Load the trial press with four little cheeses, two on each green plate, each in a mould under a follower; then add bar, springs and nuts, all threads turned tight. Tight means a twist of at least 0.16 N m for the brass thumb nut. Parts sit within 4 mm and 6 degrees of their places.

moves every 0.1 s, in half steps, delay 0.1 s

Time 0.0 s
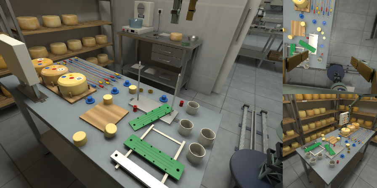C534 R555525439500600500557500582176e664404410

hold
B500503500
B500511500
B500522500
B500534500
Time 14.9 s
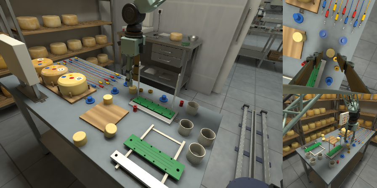C534 R498606433501600499542501591065e585456388

hold
hold
R500502500
hold
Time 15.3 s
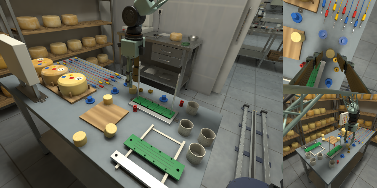C534 R498606432500600500542500591065e585456388

hold
R500504500
R502508501
R502518501
R501522502
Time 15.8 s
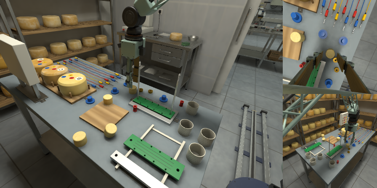C534 R498607433500600500542500591065e584457388

R501524502
R501522502
R502516499
R500512500
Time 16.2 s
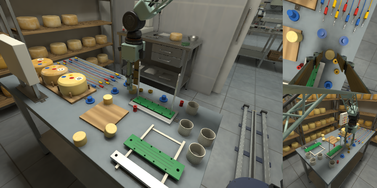C534 R498612433500600500542500591065e583459389

hold
hold
R500500500502500499479
hold
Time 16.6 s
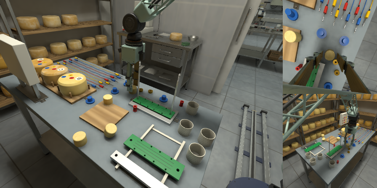C534 R498613433500600500542500591065e583459389

hold
hold
hold
hold
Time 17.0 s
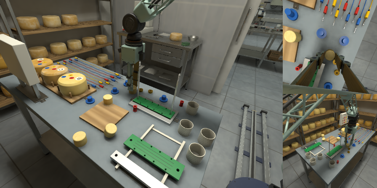C534 R498613433500600501542499591047e583459389

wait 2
R500492500
R500482500
R504464499
R509450496500498500500
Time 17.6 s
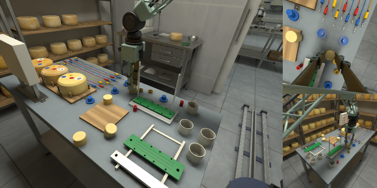C534 R498610433500600501542499591047e584457388

R526442489
R544446480500496500500
R571464471500494500500
R589478462498494499500
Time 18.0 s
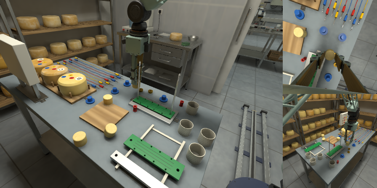C534 R507599429499600501539499592047e592444385

R600490457498494499500
R602492456499494496500
R606494455499494496500
R604494456499494496500
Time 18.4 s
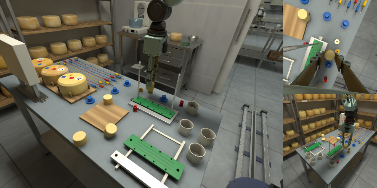C534 R528598420498600502535499594047e603429380

R604494454497494495500
R603492450497494495500
R600492449498494494500
R599492445498496494500
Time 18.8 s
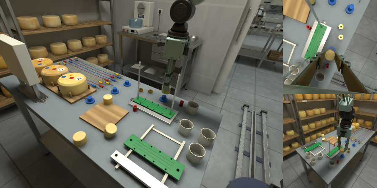C534 R550596411498600502531499595047e614417375

R595492438498496494500
R591492437497494495500
R583492439497494495500
R574496445497496495500
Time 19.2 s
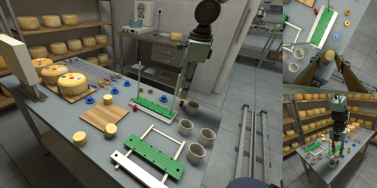C534 R569595398498600502528499596047e623408369

R555504459498496494500
R537508474
R515512488
R505508497
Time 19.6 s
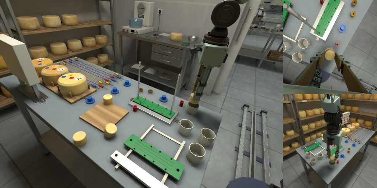C534 R578596392500600502526498597047e626406366

R498506501498500499500
hold
R500500500
hold
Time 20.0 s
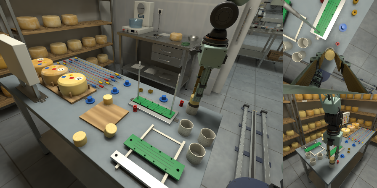C534 R578597392500600501526499597047e625406367

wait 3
R501502502
R501506502
R501514502
R501520502
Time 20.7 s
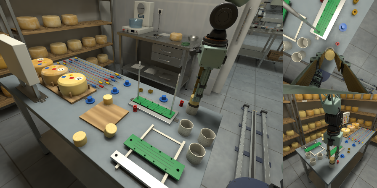C534 R578597392500600501526499597047e625407367

R501528502
R500532500
R502532499
R500526500
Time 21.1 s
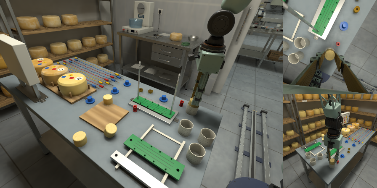C534 R578604392501600501526499597047e619411370

R500518500
R500512500
hold
R500500500500500500528
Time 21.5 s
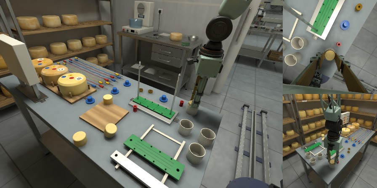C534 R578607392501600501526499597047e617413371

hold
hold
hold
hold
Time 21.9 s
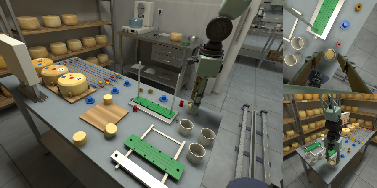C534 R578607392501600501526499597075e617413371

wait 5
R500500500500496500500
R500500500500492500500
R500502500500486500500
R502502499500482500500
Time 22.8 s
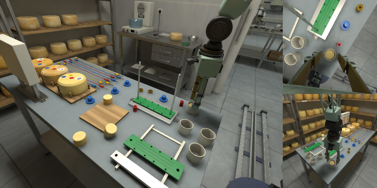C534 R578607392501600501522499598075e617413371

R502508499498482501500
R500512500498484501500
R500520500500490500500
R499520498500494500500
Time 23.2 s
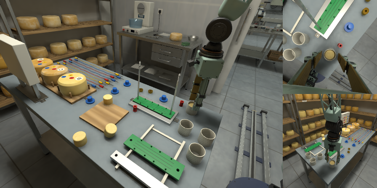C534 R578609392500600500511500599075e616414372

R499518498
R500512500
hold
hold
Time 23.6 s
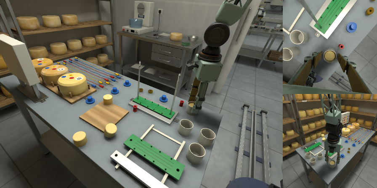C534 R578612392500600500508500600075e614417374

R500500500
R500500500500500500478
hold
hold
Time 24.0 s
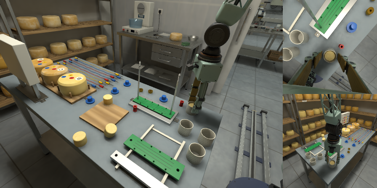C534 R578612392500600500508500600067e614417374

hold
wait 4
R500494500
R500484500
R499466502
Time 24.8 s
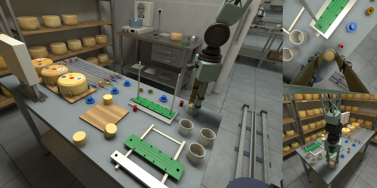C534 R578612392500600500508500600056e614417373

R495452503
R482444511
R462446522
R439458537
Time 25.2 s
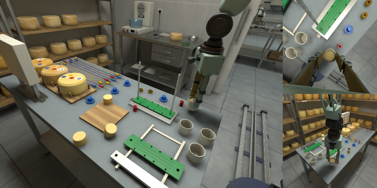C534 R577603393500600500508500600056e620411371

R423474545
R413484548
R407488547
R404488536
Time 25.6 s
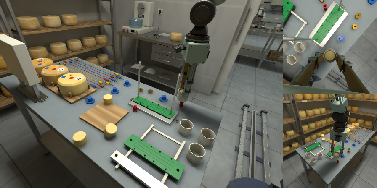C534 R560596402502600499508501600056e616415373

R402490522
R401490501503500505500
R399490485
R401492477
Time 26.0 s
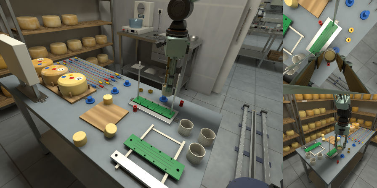C534 R539594406502600499508500600056e607421372

R405496476
R422512479
R442526484
R469536492
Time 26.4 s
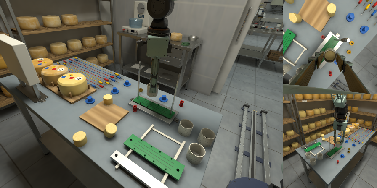C534 R521594401502600500508500600056e598429369

R487536497
R499526498
R502514499
hold
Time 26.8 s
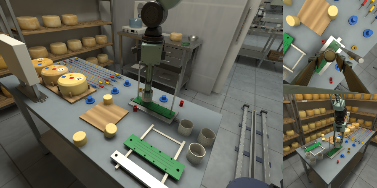C534 R518601400500600500508500600056e595432369

hold
hold
R498500501
R498504501
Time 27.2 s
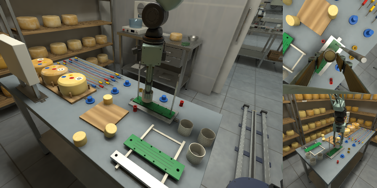C534 R519601400500600500508500600056e595432369

R500512500
R500518500
R500522500
R500522500
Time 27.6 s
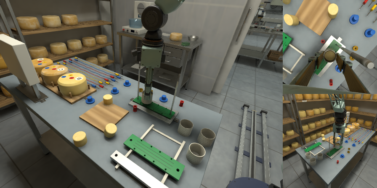C534 R518604400500600500508500600056e594433370

R500518500
R500510500
R500502500
R500502500500500500511
hold
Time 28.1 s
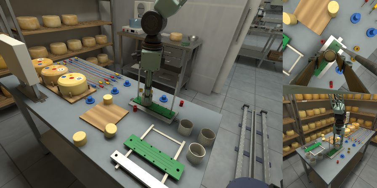C534 R518607400500600500508500600056e593435371

hold
hold
hold
hold
R500488500
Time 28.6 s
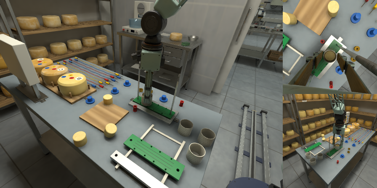C534 R518607400500600500508500600067e593435371

R500474500
R502448499
R501432498
R496426486
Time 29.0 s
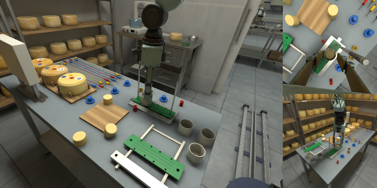C534 R518600400500600500508500600067e595432370

R492434471
R486464446
R480490425
R475514412
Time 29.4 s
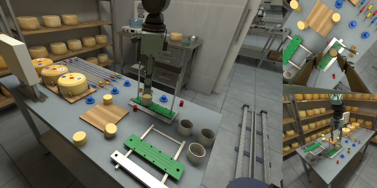C534 R517588392499600500508500600067e600425364

R471524413
R460524436
R446524467
R429520506
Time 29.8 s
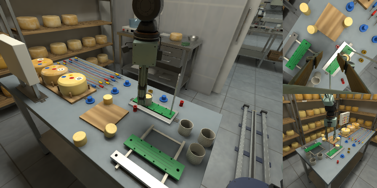C534 R509593377500600501508499600067e594428354

R418516536
R411518555
R410518559
R409516561
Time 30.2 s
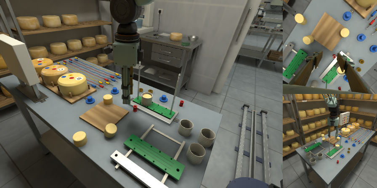C534 R492596384502600500508500600067e584440358

R409516561
R414518558
R423520551
R438520541
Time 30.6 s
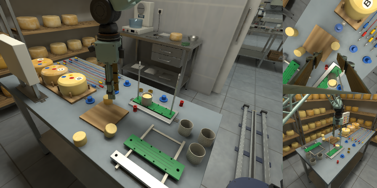C534 R474599395502600499508501600067e574458365

R458518530
R477514516
R491510506
hold
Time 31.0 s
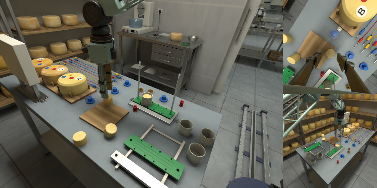C534 R466603401501600500508500600067e568471369

R500500500
hold
hold
hold
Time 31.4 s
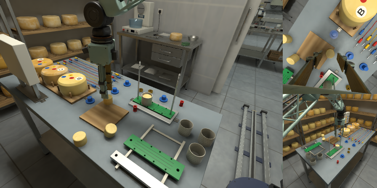C534 R466603401500600500508500600067e569470368

R500504500
R500508500
R501516502
R501520502
R501522502
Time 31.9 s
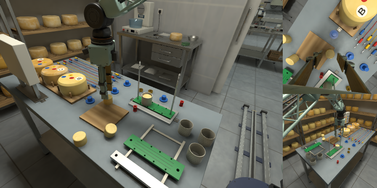C534 R466605401500600500508500600067e568471369

R500520500
R500516500
R500510500
R500504500
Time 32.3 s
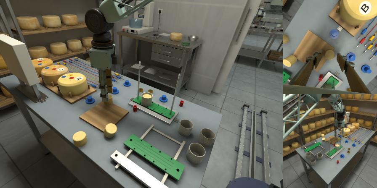C534 R466609401500600500508500600067e568473369

R500500500500502500477
hold
hold
hold
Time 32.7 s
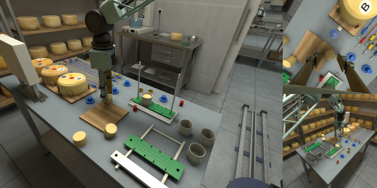C534 R466609401500600500509500600057e567473369

hold
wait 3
R500494500
R500484500
R503464497
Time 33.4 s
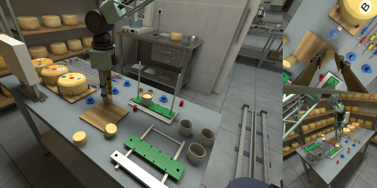C534 R466609401500600500509500600047e568472369

R509448494
R525442483500502500500
R542448472500504500500
R565466458500506500500
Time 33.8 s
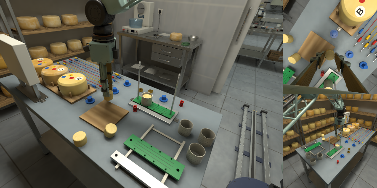C534 R469600399500600500509500600047e571465367

R583480445499506498500
R593492438
R595494436499504496500
R597496437499506496500
